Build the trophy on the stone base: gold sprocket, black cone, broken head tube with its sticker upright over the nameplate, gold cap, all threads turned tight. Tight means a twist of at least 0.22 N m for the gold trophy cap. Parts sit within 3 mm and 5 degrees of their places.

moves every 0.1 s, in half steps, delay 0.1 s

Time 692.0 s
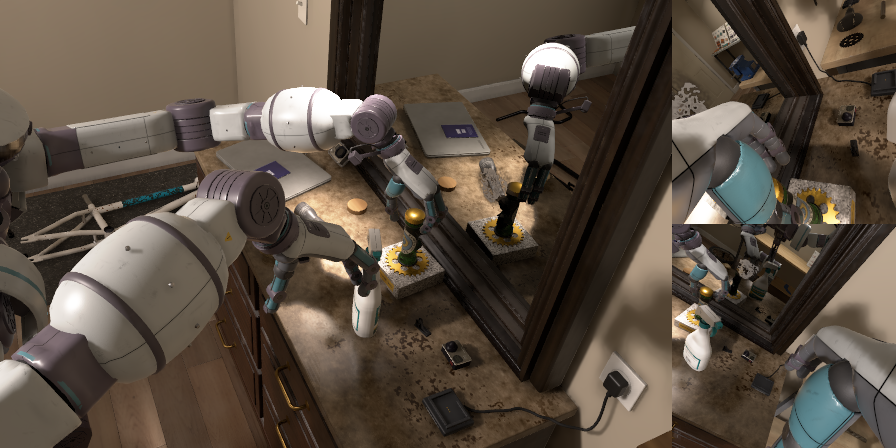C541 R502680418499600500593501538119t521486652i530630654m506630655e413640314 L555736527502600500406501534054t521480653i530405655m506405655e427708575

hold
hold
hold
hold
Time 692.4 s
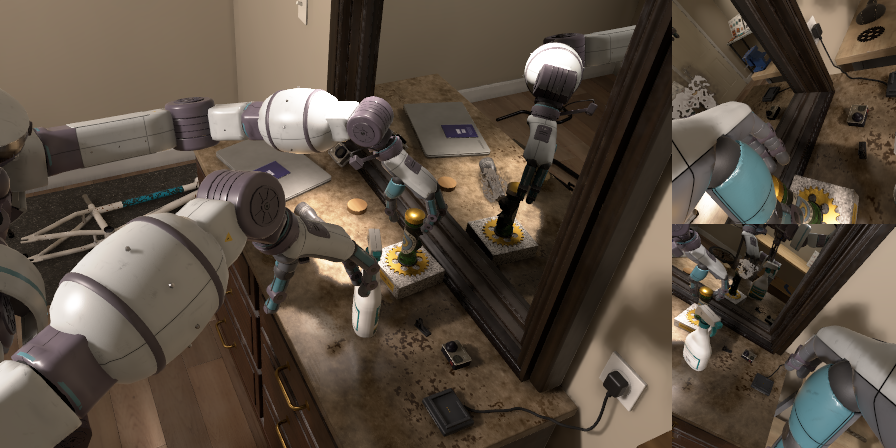C541 R502680418499600500593501538119t521486652i530630654m506630655e413640314 L555736527502600500405502532054t521480653i530405655m506405655e427708575

hold
L498500500
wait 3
L502500500t500502500i500497500m500497500
Lt500505500i500495500m500495500
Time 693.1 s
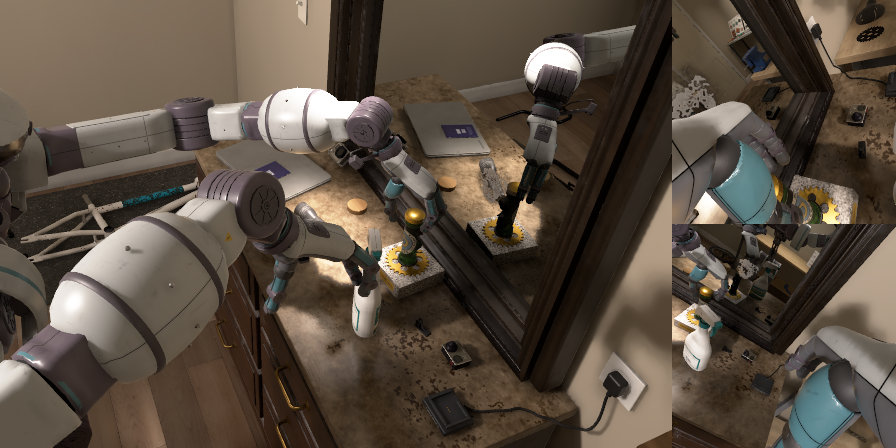C541 R502680418499600500593501538119t521486652i530630654m506630655e413640314 L555736527502600500405502532055t521480653i530404655m506404655e427708575

L504498501500498500500
L506498503
L509498508500496500500
L510498514500492500500
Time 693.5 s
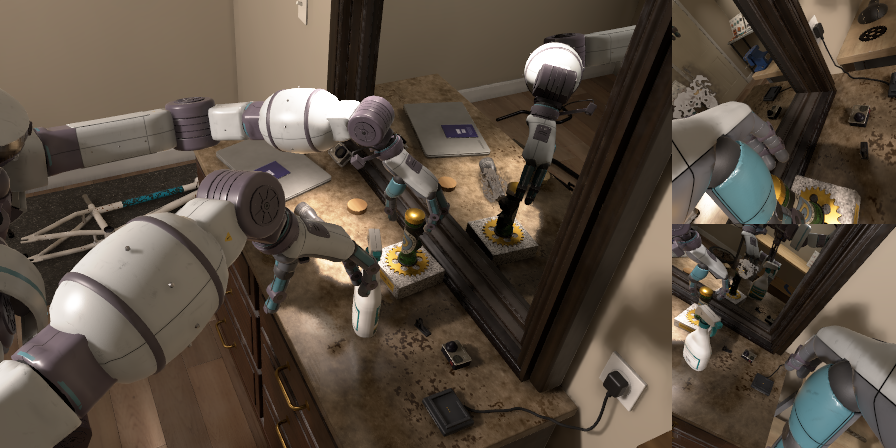C541 R502680418499600500593501538119t521486652i530630654m506630655e413640314 L556736528502600500405502530064t521484653i530400655m506400655e428708575

L511498520500484500500e497488504
L508498524498476500500
L507496519498466498500
L506496513500458498500
